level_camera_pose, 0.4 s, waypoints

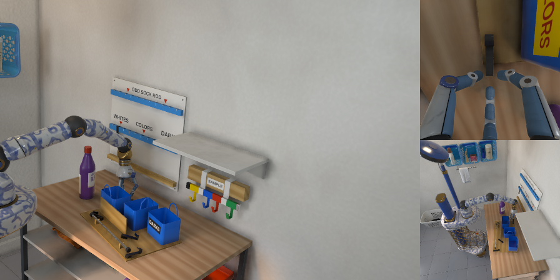R -326 922 1902, 11 98 -15, -99 10 -10, 30, tips 0 -23 146, 20 12 147, -20 11 147. Base. Camera 1759, 3 30 95, 99 -11 0
R419730726511598485401510490030t500500500i500500500m500500500 B500500500

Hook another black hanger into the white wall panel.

R419734725512598484401510490031m499500500
